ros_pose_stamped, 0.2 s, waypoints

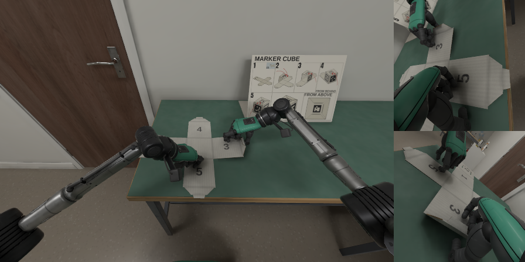R 562 -157 803, 0 20 -98, 2 98 20, 27, tips 16 18 106, 16 77 107, 6 43 74, -10 40 66, -21 39 60. L 430 35 800, -5 7 -100, -56 82 8, 27, tips 16 -18 107, 17 -76 107, 6 -44 74, -10 -41 66, -21 -39 60. Base. Head 0 34. Camera 163 0 1259, 72 0 -69, 0 -100 0
right_pose: {position: {x: 0.5617, y: -0.1574, z: 0.8030}, orientation: {x: -0.012, y: -0.995, z: -0.101, w: 0.001}}
right_gripper: {position: 0.0274}
right_thumb: {thumb_x: 0.0157, thumb_y: 0.0176, thumb_z: 0.1063}
right_index: {index_x: 0.0161, index_y: 0.0766, index_z: 0.1072}
right_middle: {middle_x: 0.0063, middle_y: 0.0434, middle_z: 0.0739}
right_ring: {ring_x: -0.0099, ring_y: 0.0402, ring_z: 0.0661}
right_little: {little_x: -0.0214, little_y: 0.0389, little_z: 0.0597}
left_pose: {position: {x: 0.4303, y: 0.0348, z: 0.7996}, orientation: {x: 0.294, y: -0.955, z: -0.041, w: 0.012}}
left_gripper: {position: 0.0272}
left_thumb: {thumb_x: 0.0161, thumb_y: -0.0178, thumb_z: 0.1067}
left_index: {index_x: 0.0166, index_y: -0.0764, index_z: 0.1068}
left_middle: {middle_x: 0.0061, middle_y: -0.0436, middle_z: 0.0740}
left_ring: {ring_x: -0.0097, ring_y: -0.0406, ring_z: 0.0659}
left_little: {little_x: -0.0214, little_y: -0.0393, little_z: 0.0595}
base: {forward: 0.0000, left: 0.0000, turn_left: 0.000}
head: {pan: 0.001, tilt: 0.592}

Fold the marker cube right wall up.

right_pose: {position: {x: 0.5617, y: -0.1411, z: 0.8031}, orientation: {x: -0.011, y: -0.993, z: -0.119, w: 0.001}}
right_gripper: {position: 0.0270}
right_thumb: {thumb_x: 0.0154, thumb_y: 0.0177, thumb_z: 0.1062}
right_index: {index_x: 0.0156, index_y: 0.0771, index_z: 0.1082}
right_middle: {middle_x: 0.0063, middle_y: 0.0434, middle_z: 0.0740}
right_ring: {ring_x: -0.0099, ring_y: 0.0403, ring_z: 0.0658}
right_little: {little_x: -0.0209, little_y: 0.0391, little_z: 0.0595}
left_pose: {position: {x: 0.4287, y: 0.0351, z: 0.7916}, orientation: {x: 0.293, y: -0.955, z: -0.043, w: 0.015}}
left_gripper: {position: 0.0280}
left_thumb: {thumb_x: 0.0162, thumb_y: -0.0178, thumb_z: 0.1067}
left_index: {index_x: 0.0164, index_y: -0.0762, index_z: 0.1079}
left_middle: {middle_x: 0.0061, middle_y: -0.0438, middle_z: 0.0740}
left_little: {little_x: -0.0208, little_y: -0.0392, little_z: 0.0586}
base: {forward: 0.0001, left: 0.0004, turn_left: 0.000}
head: {pan: 0.003, tilt: 0.592}
